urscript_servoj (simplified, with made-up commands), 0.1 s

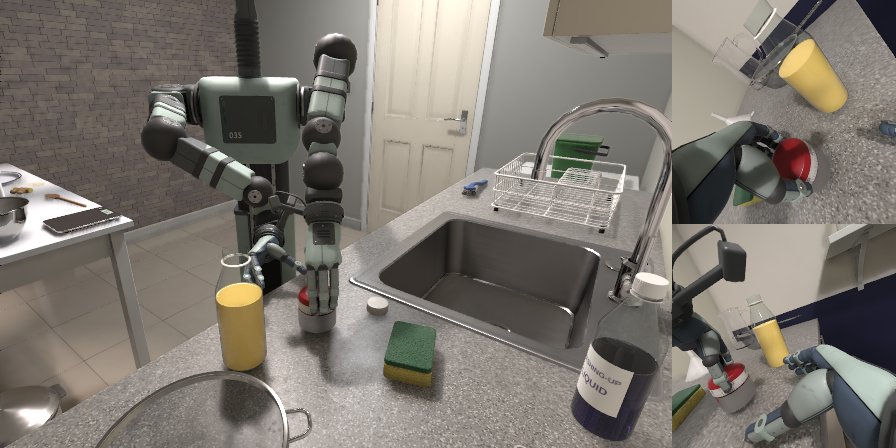R joints 84 -9 61 77 41 78 55, 589 114 46, 73 61 -31, 65 -75 7, 81, tips 13 -11 103, 18 88 105, 3 90 106, -10 90 102. L joints 119 2 10 74 10 -8 -5, 670 176 61, 0 0 -100, -100 0 0, 54, tips 13 -8 105, 18 -75 105, 3 -74 105, -11 -68 102. Torso joints 782. Camera 1191 169 395, -93 6 -37, 6 100 1
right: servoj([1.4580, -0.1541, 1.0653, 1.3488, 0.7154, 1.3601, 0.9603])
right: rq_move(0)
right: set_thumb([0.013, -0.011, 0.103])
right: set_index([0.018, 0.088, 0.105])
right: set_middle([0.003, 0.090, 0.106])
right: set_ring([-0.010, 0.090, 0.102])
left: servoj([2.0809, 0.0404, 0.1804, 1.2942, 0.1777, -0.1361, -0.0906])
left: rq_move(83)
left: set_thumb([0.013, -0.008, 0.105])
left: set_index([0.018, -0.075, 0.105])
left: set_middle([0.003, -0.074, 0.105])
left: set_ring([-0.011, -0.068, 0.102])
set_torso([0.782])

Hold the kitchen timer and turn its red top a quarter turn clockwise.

right: servoj([1.4582, -0.1550, 1.0643, 1.3471, 0.7146, 1.3582, 0.9600])
right: set_thumb([0.013, -0.011, 0.104])
right: set_index([0.018, 0.089, 0.105])
right: set_middle([0.003, 0.090, 0.105])
left: servoj([2.1315, 0.0255, 0.1991, 1.4172, 0.1989, -0.0684, -0.0571])
left: rq_move(131)
left: set_thumb([0.015, -0.049, 0.092])
left: set_index([0.017, -0.049, 0.102])
left: set_middle([0.003, -0.059, 0.102])
left: set_ring([-0.010, -0.065, 0.102])
